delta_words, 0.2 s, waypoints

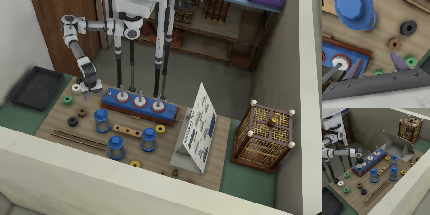R -301 1288 1011, 1 100 0, -96 1 -30, 78. Base. Camera 1446, 5 80 60, 100 -7 0

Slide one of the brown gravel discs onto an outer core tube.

R left 45 down 29 near 6 cw 2
